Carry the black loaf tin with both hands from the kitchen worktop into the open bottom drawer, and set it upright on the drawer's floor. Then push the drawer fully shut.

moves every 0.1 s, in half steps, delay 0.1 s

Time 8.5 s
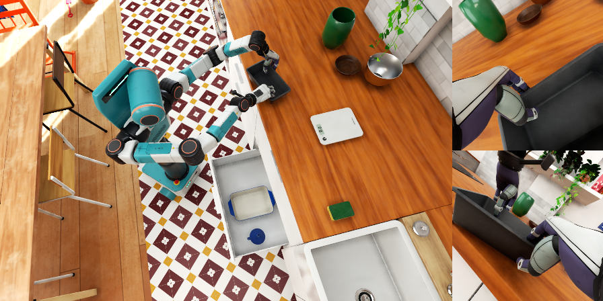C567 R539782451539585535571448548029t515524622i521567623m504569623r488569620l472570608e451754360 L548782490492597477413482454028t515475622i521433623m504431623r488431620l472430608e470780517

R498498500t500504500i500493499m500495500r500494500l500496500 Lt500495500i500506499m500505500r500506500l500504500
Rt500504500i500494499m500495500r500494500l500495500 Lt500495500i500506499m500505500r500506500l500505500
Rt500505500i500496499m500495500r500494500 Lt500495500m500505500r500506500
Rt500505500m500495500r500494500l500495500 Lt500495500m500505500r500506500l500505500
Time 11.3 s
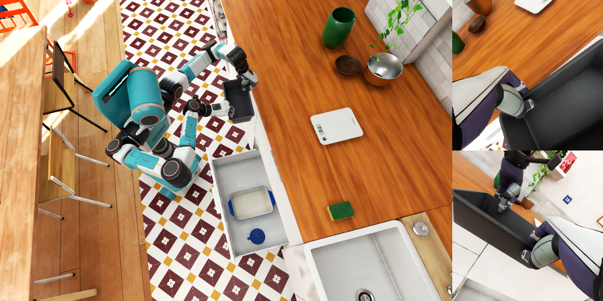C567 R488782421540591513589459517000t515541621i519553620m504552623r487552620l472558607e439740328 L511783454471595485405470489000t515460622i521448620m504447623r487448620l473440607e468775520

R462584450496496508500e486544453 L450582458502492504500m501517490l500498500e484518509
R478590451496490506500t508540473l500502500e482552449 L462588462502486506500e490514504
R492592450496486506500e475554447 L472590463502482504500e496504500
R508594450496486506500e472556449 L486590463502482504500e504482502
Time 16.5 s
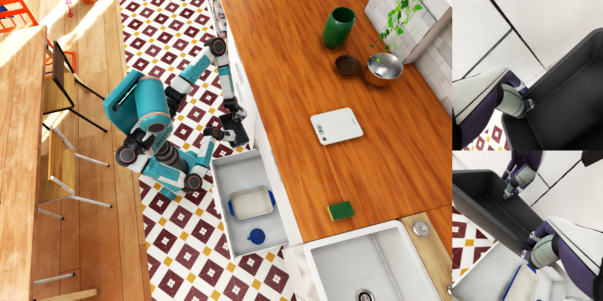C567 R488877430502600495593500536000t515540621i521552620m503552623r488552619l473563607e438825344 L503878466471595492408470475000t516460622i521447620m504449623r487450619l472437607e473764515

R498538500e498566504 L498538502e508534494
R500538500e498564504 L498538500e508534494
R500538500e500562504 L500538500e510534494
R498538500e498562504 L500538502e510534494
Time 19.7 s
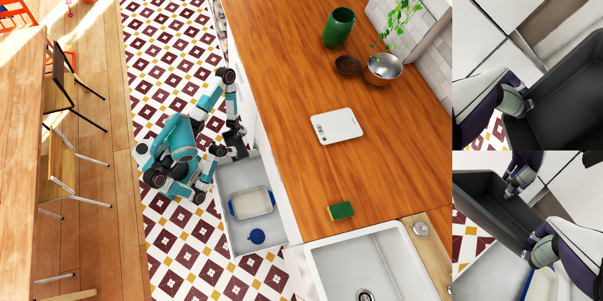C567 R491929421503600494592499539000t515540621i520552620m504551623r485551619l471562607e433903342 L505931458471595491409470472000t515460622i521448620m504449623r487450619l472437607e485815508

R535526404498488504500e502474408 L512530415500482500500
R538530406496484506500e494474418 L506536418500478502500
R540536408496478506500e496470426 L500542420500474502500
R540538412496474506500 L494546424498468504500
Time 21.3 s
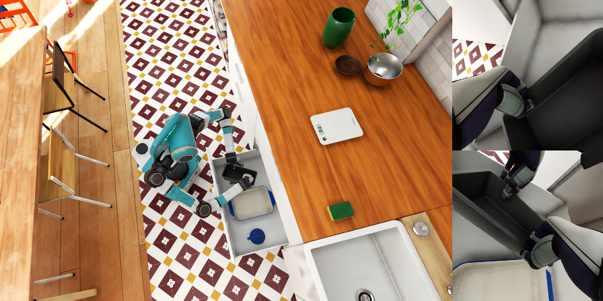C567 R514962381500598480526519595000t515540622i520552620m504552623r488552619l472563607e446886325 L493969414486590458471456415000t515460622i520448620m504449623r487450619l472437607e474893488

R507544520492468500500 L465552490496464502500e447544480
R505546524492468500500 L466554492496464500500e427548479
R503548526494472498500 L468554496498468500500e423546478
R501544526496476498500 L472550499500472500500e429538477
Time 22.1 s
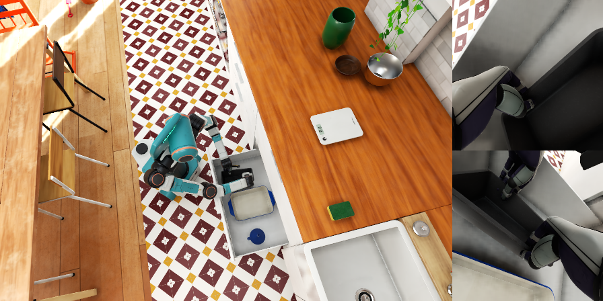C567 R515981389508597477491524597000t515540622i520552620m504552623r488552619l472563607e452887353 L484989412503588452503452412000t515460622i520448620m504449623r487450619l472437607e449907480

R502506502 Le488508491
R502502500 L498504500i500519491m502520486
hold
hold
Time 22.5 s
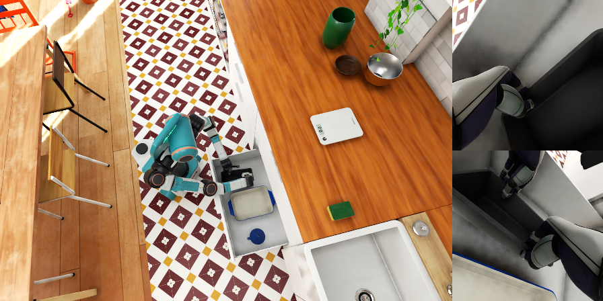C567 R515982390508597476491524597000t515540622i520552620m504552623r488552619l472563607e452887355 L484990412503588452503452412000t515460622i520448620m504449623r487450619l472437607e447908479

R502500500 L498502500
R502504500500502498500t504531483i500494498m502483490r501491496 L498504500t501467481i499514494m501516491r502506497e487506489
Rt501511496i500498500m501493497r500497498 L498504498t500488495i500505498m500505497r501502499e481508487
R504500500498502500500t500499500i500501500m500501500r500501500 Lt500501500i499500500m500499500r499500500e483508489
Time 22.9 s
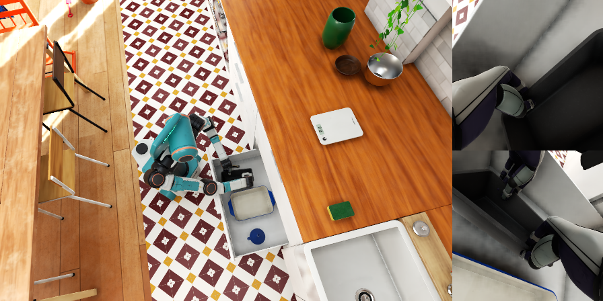C567 R515983390508597477491524597000t515539622i521552620m504552623r488552619l472563607e452887357 L483991412503588452503452412000t515460622i522447620m504449623r488449619l472437607e445909478

Rl500501500 Li499500500r499499500l500499500
R502498500t500500499i500501500m500501499r501501500l500502500 Li499499500m500499500l500498500
Rt500500499i500501500 Lt500499499i500499500m500499500r500498500l500498500
Rt500498499i500503500m500502499r500503500l500504500 Lt500501499i500497501m500497500r500497500l500496500
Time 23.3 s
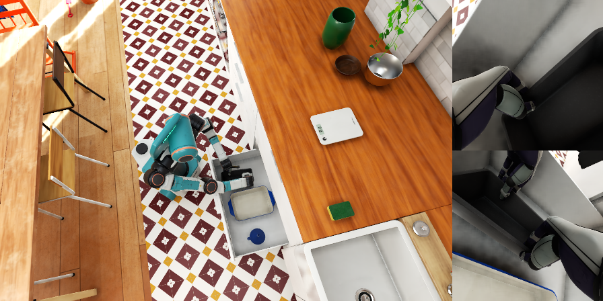C567 R515983389508597476491525597002t515537622i520554621m504554623r488554620l472564607e453887358 L483991412503588452503452412002t515463623i520446621m504447623r487448619l472436607e444909477

Rt500495500i500506502m500508500r500507500l500505500 Lt500505499i500493502m500492500r500492500l500495500
Rt500492500i500510502m500510500r500511500l500510500 Lt500509499i500489502m500489500r500487501l501492500
Rt500489500i500511502m500512500r500510500l500513500 Lt500509500i501488501m500488500r501491500l500488500
Rt500489500i500512501m500511500r499512500l500513499 Lt500509500i501487501m500489500r501489500l500487499
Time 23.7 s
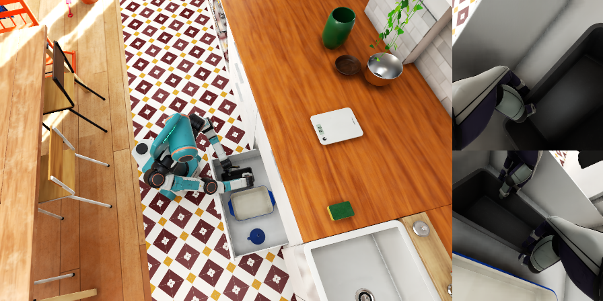C567 R515983389508597476491525597021t515528622i520563623m504564623r488564620l472575607e453887358 L483991412503588452503452412020t515471622i520435623m504436623r487437620l473426607e444909477

Rt500493500i500510500m500509500r499509500l500509498 Lt500508501i501490500m500491500r500491500l500490498
Ri500506500 Lt500505500i500494499r500491500
Rl500501500 Li500499500
Rr500501500l500499500 Ll500501500
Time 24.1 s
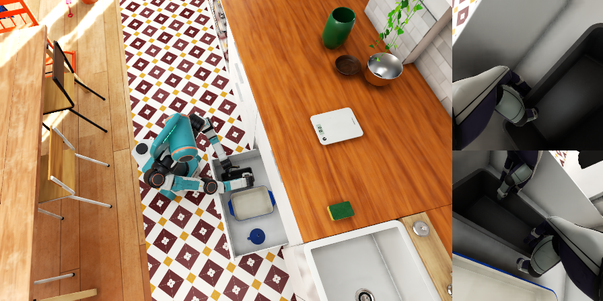C567 R515983389508597476491525596036t515521622i520573623m504573623r487573620l472583606e453887358 L483991412503588452503452412036t515477622i521426623m504427623r488427620l473417606e444909477

Rt500501500l500498500 Li500501500
Rl500498501 Ll500502501
R500498498l500497501 Ll500502501e492502494
R500498494l501496501 L500498498l500503501
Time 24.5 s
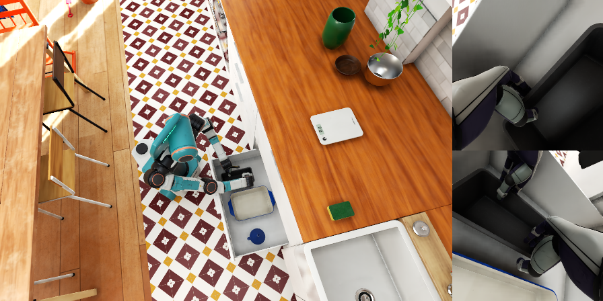C567 R515983389508597476491525596036t515522622i520573623m504573623r487573620l472581607e453887358 L483991412503588452503452412035t515478622i521427623m504427623r488426620l472419606e443910477

R500498494 L500498496e483506489
R502500492l500498500 Ll500503501e481508487
R502498494l500498500 L500500498
R502498494l500498500 L502500496l500503500e487506489
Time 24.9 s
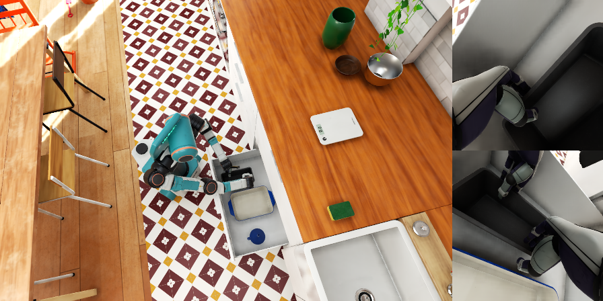C567 R515983388508597476491525597036t515522622i520573623m504573623r487573620l472577607e453887357 L483991411503588452503452412036t515478622i521427623m504427623r488426620l472422607e440911475

R500498492 L502498496l500502500e487506489
R500496494 L500498496
R502496492 L500496496l500502500
R502492492 L500492496
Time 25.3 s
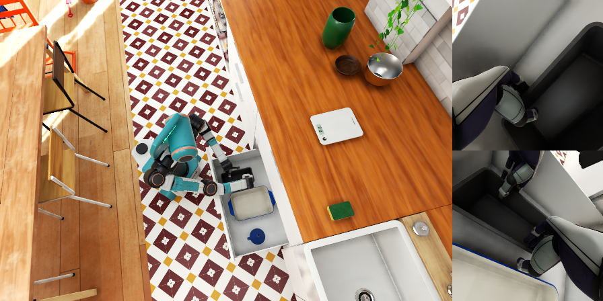C567 R515983386508597476491525596036t515522622i520573623m504573623r487573620l473576607e453887355 L484991410503588452503452412036t515478622i521427623m504427623r488426620l472425607e439911473

R500476496 L500478498l501502500
R500456498 L500458500
R500428498506504498500 L504432502504504498500
R500406494512508495500e489486396 L508416504508508496500e517490519
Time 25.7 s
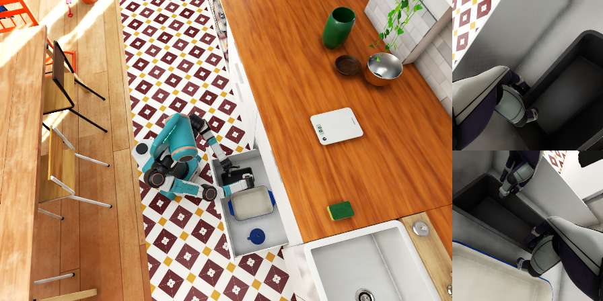C567 R516973386508597477493524597036t515522622i520573623m504573623r487573620l473576607e451887342 L484982410503588453502453412036t515478622i521427623m504427623r488426620l473427607e438911475

R497396484518514495500 L512416507512512493500e527490519
R495396478524518495500t500501500i501495500m500499500r500498500l500494501 L517424513514516491500t500502500i500498500m500498500r500498500l500498500e531490517
R494402468528522493500t500505500i501491499m500495500r500494500l500491501 L517434517516518491500t500506500i500495500m500494500r500495500l500495500
R494406460528522491500t500508500m500492500 L517444521516518491500t500507500i500493500m500493500r500494500l500494500
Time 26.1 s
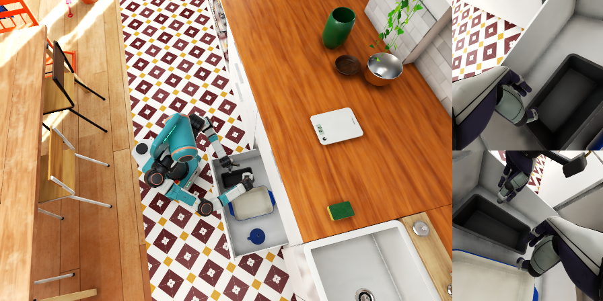C567 R515951381511599491506508599032t515524622i521568623m504572623r487571620l472571608e445884319 L487966413503592462489462408040t515480622i521425623m504425623r488424620l473424607e444908479

R490410452528522491500m500493500r500494500l500498500 L517452525516518491500i500495500l500494499
R488414449528522491500t501510497i499493499m500498499r500494500l500497500 L517460529514516491500l499496499
R485420443528524491500t500499500i500502500m500499500r500498500l500507500 L518466531514516489500r500499500
R481426439528524491500t500501500i500500501m500497500r500497500l500503500e427494433 L516470535514516489500
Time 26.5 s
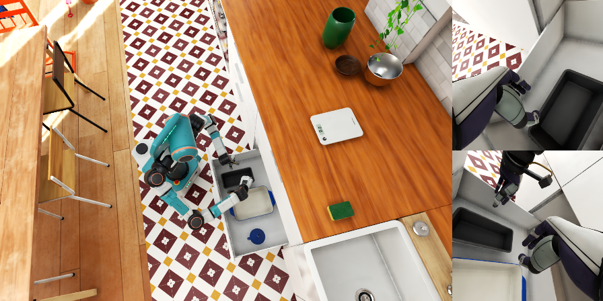C567 R512933371519598508523487597016t515533620i521561622m504566622r487564620l472568608e431883302 L491957419506596472475474407050t515485622i521420623m504420623r488420620l472418606e450905484

R479430433525522489500t500504499i499500500m500499500l500499500 L516474537514514491500
R475432429525522489500t503523491i499488497m501494498l500493500 L514478539514514491500e526472533
R470436425525524489500t500500501i500499500m500498500l500502500 L514482541516514489500e524468535
R468440421525524489500t500501500i500499500m500499500l500502500 L516484545516514489500
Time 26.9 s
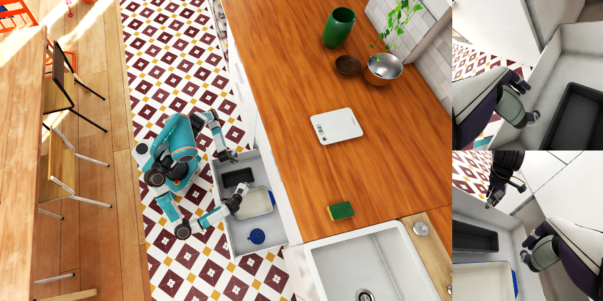C567 R507918356529593522537467587000t517544617i520557621m504561622r487563620l472567608e413882290 L494952428510598481463486408050t515485622i521420623m504420623r488420620l472418606e454899491

R464444420523524487500t501510496i500493498m500496499l500499500 L516488547514514491500
R460450418523524487500t499495502i500503501m500502501l500501500 L514494549514514491500
R456456416521524489500t500503499i500499500m500499500l500498500 L513496553514514489500
R454462414520524489500t499489504i501506501m500502501l500498500 L513498555513514487500e514454539
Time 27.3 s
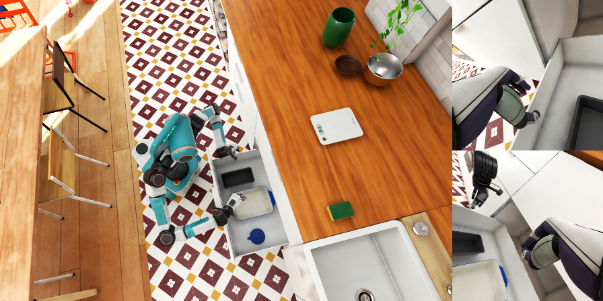C567 R499906339542585531547450572005t515541619i521559622m504562622r487562620l472569608e392880283 L498950440516598490453499412050t515485622i521420623m504420623r488420620l472418606e457890499

R450468412518524489500 L513500555515516487500e516452537
R448476412516524491500l500498500 L513502557516516489500e514452533
R444482413514524493500i500501500 L511506560513514487500e512452531
R442492415512522493500 L509510562513514487500
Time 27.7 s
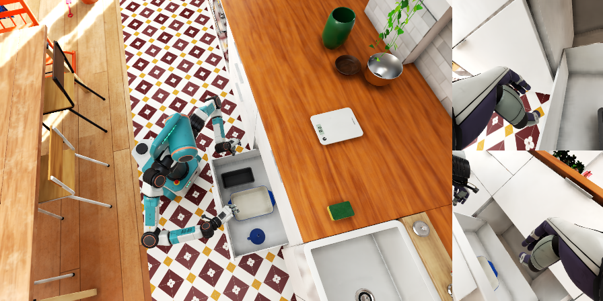C567 R488900320554578532555439557013t515534622i521562623m504562622r487562620l472566608e370875282 L501951452524597498444513418050t515485622i521420623m504420623r488420620l472418606e460880507

R438500417510522496500e416472510 L507510564515516487500
R438512419506522498500e422470512 L507510568515516487500
R438524423504522502500 L505512570515516485500
R438538427502520506500 L501516570517516483500
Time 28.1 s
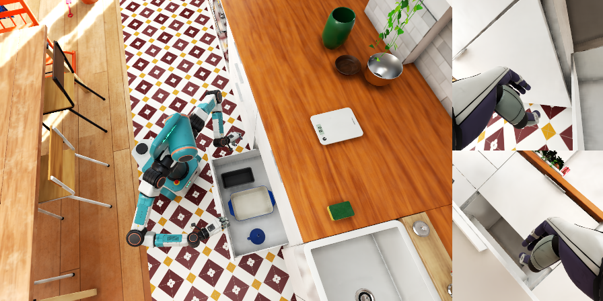C567 R474902302560575527562435543013t515534622i521562622m504562622r487562620l472565608e353869284 L503954467534594505436527428050t515485622i521420623m504420623r488420620l472418606e462870512

R443552437498518510500e455494520 L497516572517518483500
R451566448497516514500e469502518 L495516572517520483500
R468568463495512516500 L493514562515518483500
R487560479495508514500 L492510546511514487500
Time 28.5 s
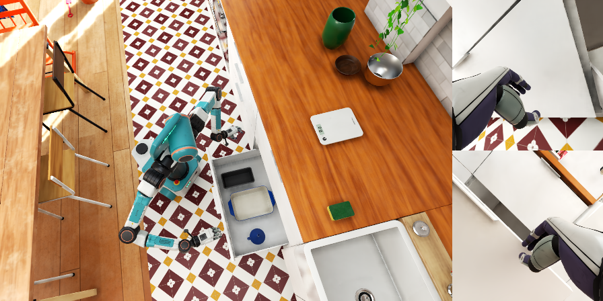C567 R464915290555581518573442537013t515534622i521562622m504562622r487562620l472565608e346869288 L503957482547588511431544442050t515485622i521420623m504420623r488420620l472418606e461865515

R502544492 L492506534508510492500
R508530500 L495504522506506494500
R508514502 L497502512504504496500
R502504500500500502500
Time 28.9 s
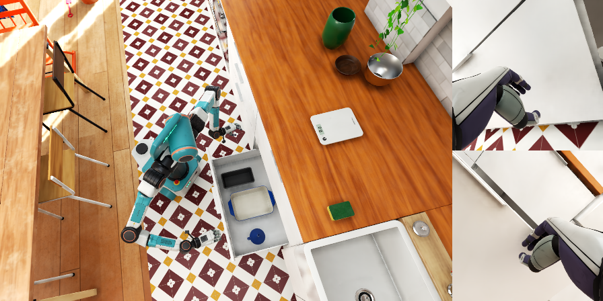C567 R465922289553583516575445536013t515534622i521562622m504562622r487562620l472565608e348872289 L502958488552585512431550448050t515485622i521420623m504420623r488420620l472418606e460865515

hold
hold
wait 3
R500498500 L502500500
hold
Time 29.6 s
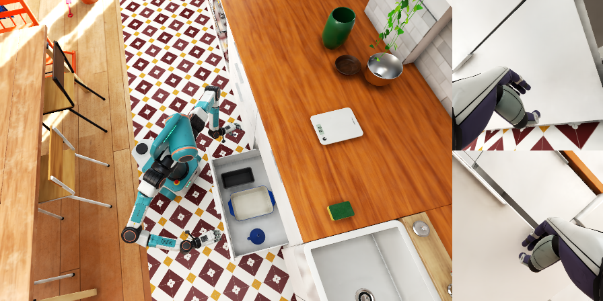C567 R465922289552584517576445536013t515534622i521562622m504562622r487562620l472565608e348872288 L502958488552585512431550448050t515485622i521420623m504420623r488420620l472418606e460865515

hold
hold
R514498503
R530498509
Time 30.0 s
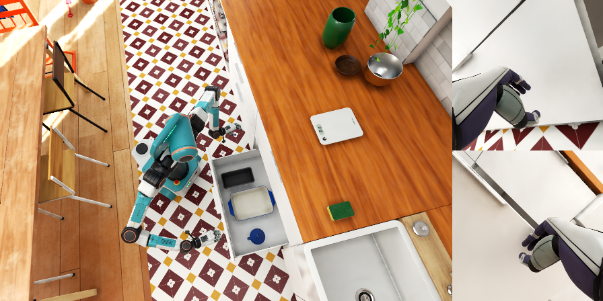C567 R466922289552583517575445536013t515534622i521562622m504562622r487562620l472565608e349872288 L502958488552585512431550448050t515485622i521420623m504420623r488420620l472418606e460865515

R543500510
R549500512
R559498515
R575500518m499505502e563518487
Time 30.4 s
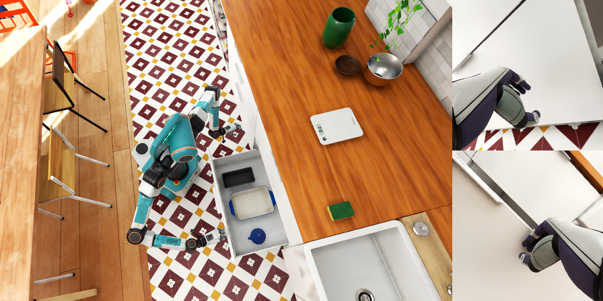C567 R476922292553583517575445536011t515534622i521562622m504558621r487561619l472565608e357876287 L502958488552585512431550448050t515485622i521420623m504420623r488420620l472418606e460865515

R587500522r500503500
R595500523m499506502
R599500523m500506502
R599500523m500507502r500503501
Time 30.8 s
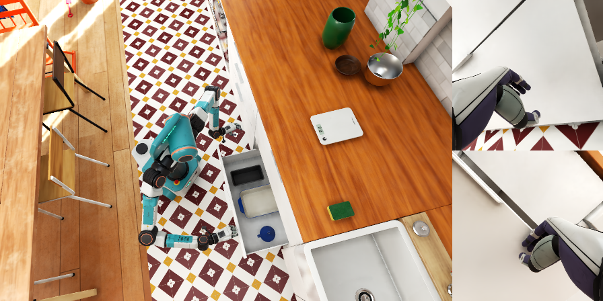C567 R496922297553583517575445536012t515534622i521562622m504560622r488562619l472565608e375882285 L502958488552585512430550448050t515485622i521420623m504420623r488420620l472418606e459865515

R597498523
R597498525e594508506
R599498525m499506501
R599498525
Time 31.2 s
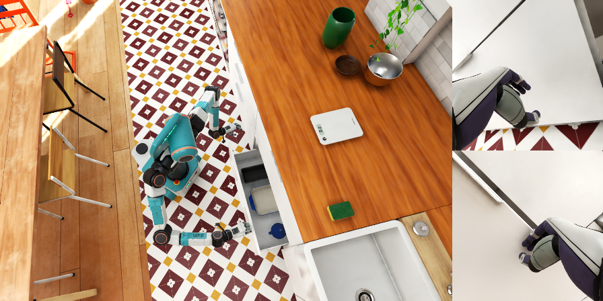C567 R517922301553583517575445536013t515534622i521562622m504561623r488563619l472565608e394884287 L502958488552585512431550448050t515485622i521420623m504420623r488420620l472418606e459865515

R595498523r500502501
R589496522
R581496520
R575496518
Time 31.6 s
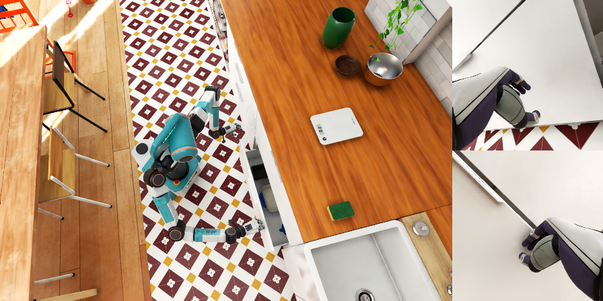C567 R535922306552583517575445536014t515534622i521562622m504563623r488564620l472565608e413886293 L502958488552585512430550448050t515485622i521420623m504420623r488420620l472418606e460865515

R567498517 L500500500
R561498515r499500500
R553498514
R547498512
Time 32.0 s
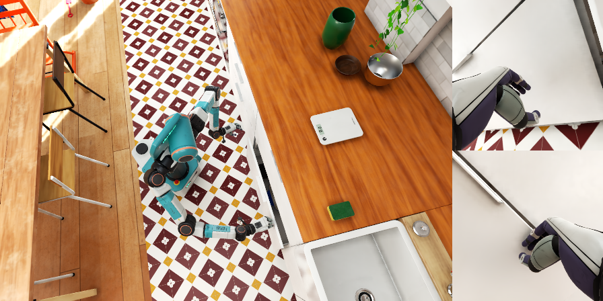C567 R548922309553583517575445536014t515534622i521562622m504563623r487563620l472565608e427885300 L502958488552585512431550448050t515485622i521420623m504420623r488420620l472418606e459865515

R541498510m501503501r500499500
R535498510m501503502
R528498509
R524500507 L498498500
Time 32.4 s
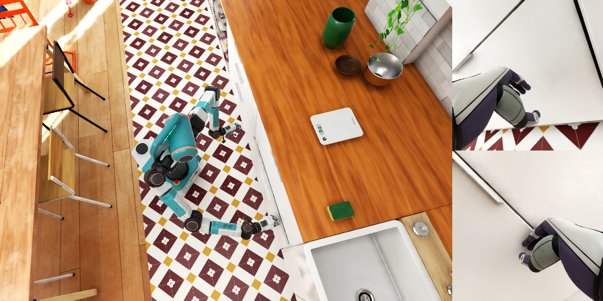C567 R556922311553583517575445536014t515534622i521562622m504564624r487563620l472565608e435883305 L502958488552585512431550448050t515485622i521420623m504420623r488420620l472418606e459865515

R520500505m500501500
R514500505m500497499
R512498503
R510500504t500497500i500502500m499502499r501502500l500502500
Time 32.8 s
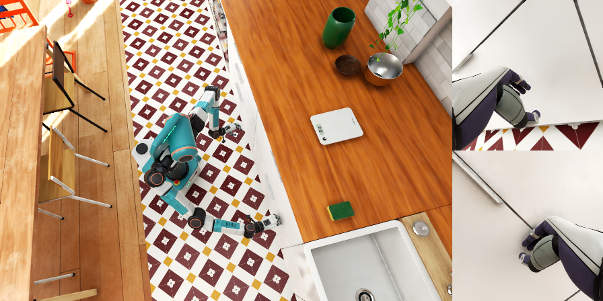C567 R559921312553583517575445536012t515534622i521562622m505560623r487562620l472565608e439881308 L502958488552584512431550448050t515485622i521420623m504420623r488420620l472418606e459865515

R496498498t500494500i500506500m499509499r501506499l501505500e493496488
R474492493t500491501i500509501m499513500r501509499l501508500e468500465
R443480485t500489500i500511500m499517500r500512500l500510499e433504443
R415478480t500488500i500511500m500514500r500513500l500510499e407506430
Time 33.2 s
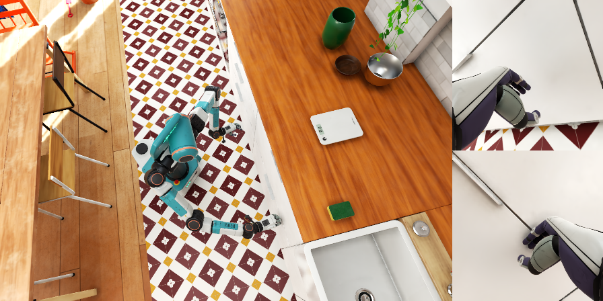C567 R553919310553583516575445536031t515525622i521571623m504571622r488570619l473573608e431882301 L502958487552585512430550449050t515485622i521420623m504420623r488420620l472418606e460865515

R403480479t500490500i500509500m500509501r499510501l500509499e397502431
R407476480 L500500502
R419478484
R433482485r500501500
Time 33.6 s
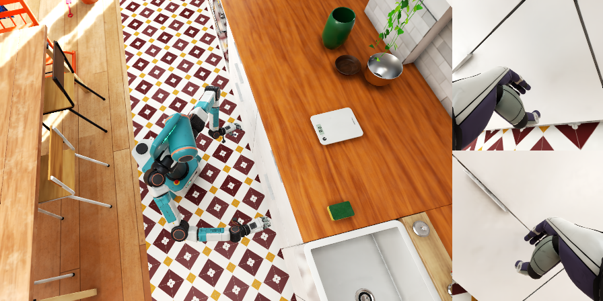C567 R534915306553583516576445536049t515516622i521580623m504580623r487580620l472582606e411881289 L502958488552585512431550448050t515485622i521420623m504420623r488420620l472418606e460865515

R453488488
R470492491
R486494497
hold
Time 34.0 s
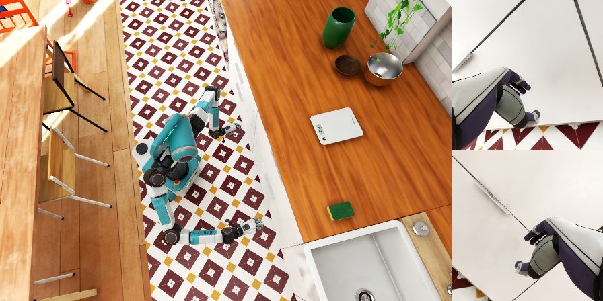C567 R526913304553583516576445536050t515515622i521580623m504580623r487581620l472582606e404880285 L502958488552585512431550448050t515485622i521420623m504420623r488420620l472418606e459865515

R500500502
hold
hold
hold
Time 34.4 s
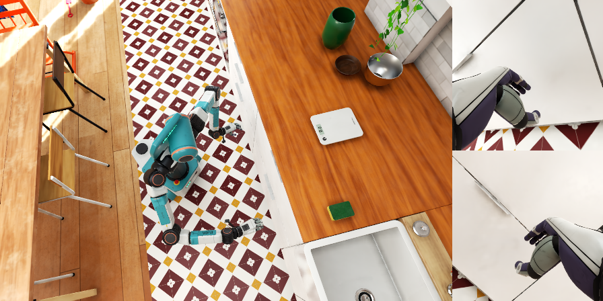C567 R527913304552584517576445536050t515515622i521580623m504580623r487581620l472582606e404880286 L502958488552585512431550448050t515485622i521420623m504420623r488420620l472418606e460865515

hold
hold
hold
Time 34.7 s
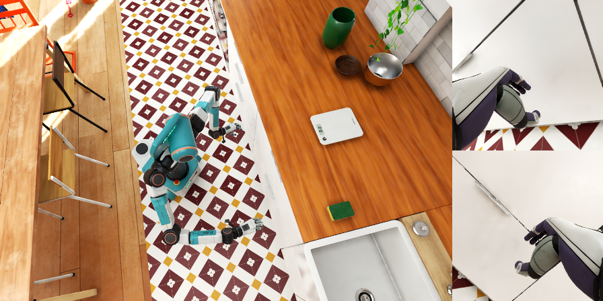C567 R527913304552584517576445536050t515515622i521580623m504580623r487581620l472582606e404880286 L502958488552585512431550448050t515485622i521420623m504420623r488420620l472418606e460865515

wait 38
R500498500 L500500500
hold
hold
hold
hold
hold
hold
hold
hold
hold
hold
hold
hold
hold
hold
hold
R500500500 L500498500
R500498502 L498498502
hold
hold
R500500500
hold
hold
R498498498 L500500498
hold
hold
hold
L500498500
hold
hold
hold
hold
hold
R500500500 L500500500
L502500500
hold
R500498498
L500498500
hold
R500500504 L498500500500498500500
hold
hold
hold
hold
hold
R500498498
hold
hold
R498498502
L500498500
R500500500
R500498500 L500498502
R500498502
hold
hold
hold
R498498498 L500500498
hold
hold
R500500500
hold
hold
hold
hold
hold
hold
hold
L500498500
R498498498 L502498500
hold
L500500500
hold
hold
hold
hold
hold
hold
hold
hold
hold
hold
hold
hold
R500498502
hold
hold
hold
hold
hold
hold
hold
R500498500
hold
hold
hold
hold
hold
hold
hold
hold
L500498500
R500500500
R498500498
L500500498
hold
hold
hold
R500498502
done
